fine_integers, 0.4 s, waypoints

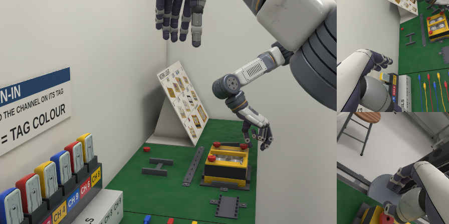R 300 -304 90, 0 -1 -100, -100 1 0, 25, tips 16 32 123, 24 72 125, 6 71 126, -10 40 66, -22 39 59. L 440 270 479, 0 0 -100, -42 91 0, 96, tips 15 12 123, 21 -106 124, 4 -106 125, -13 -107 122, -28 -104 102. Base. Camera 307 1038 538, 20 -95 -25, -98 -22 2
29955,-30358,8971,22089,-22236,20,2491,1572,3167,12286,2376,7174,12538,582,7142,12566,-1000,4040,6572,-2173,3923,5911,43997,26991,47908,-6811,30638,17,9600,1502,1198,12309,2111,-10565,12424,396,-10619,12530,-1255,-10691,12154,-2815,-10436,10223,0,0,0

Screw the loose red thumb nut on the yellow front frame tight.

29796,-29389,8934,22099,-22218,16,3325,1244,2269,12389,2374,7220,12536,584,7135,12569,-1004,4043,6571,-2155,3919,5920,44041,26993,47887,-6810,30642,17,9600,1501,1196,12309,2111,-10563,12424,396,-10616,12531,-1256,-10692,12153,-2816,-10435,10223,0,6,0
